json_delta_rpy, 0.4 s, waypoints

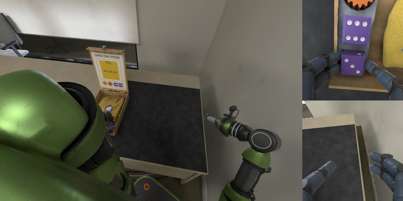R 563 -31 284, 69 33 -64, 43 -90 0, 62, tips 0 -40 145, 12 39 147, -12 39 147. L 256 499 48, 0 0 -100, 90 43 0, 42, tips 0 30 145, 12 -29 146, -12 -29 146. Base. Head 35 52. Camera 94 45 842, 50 36 -78, 58 -81 0

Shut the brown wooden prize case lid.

{"right": {"position": {"x": 0.0, "y": -0.1, "z": 0.0}, "thumb": {"thumb_x": 0.0, "thumb_y": 0.1, "thumb_z": 0.3}, "index": {"index_x": 0.0, "index_y": 0.4, "index_z": 0.0}, "middle": {"middle_x": 0.0, "middle_y": 0.4, "middle_z": 0.0}}, "left": {"position": {"x": 0.0, "y": -0.3, "z": 4.7}, "rotation": {"roll": -0.1, "pitch": 0.0, "yaw": 0.0}, "grip": 0.39, "thumb": {"thumb_x": 0.0, "thumb_y": 4.0, "thumb_z": 0.0}, "index": {"index_x": 0.0, "index_y": -3.6, "index_z": 0.0}, "middle": {"middle_x": 0.0, "middle_y": -3.6, "middle_z": 0.0}}, "head": {"pan": -0.2, "tilt": 0.0}}
